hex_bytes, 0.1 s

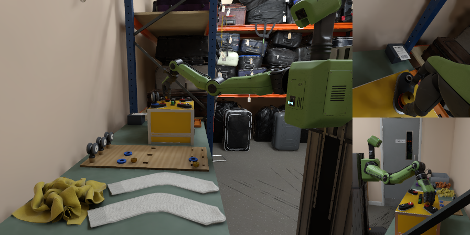R -66 152 1427, -3 100 -2, -49 1 87, 23, tips 10 18 125, 15 68 125, 6 44 74, -10 40 66. Base. Camera 391, 0 20 98, 100 0 0

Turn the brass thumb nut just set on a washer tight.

84081081C7E78197E7D898088107F7800800800800800800800800800800800800
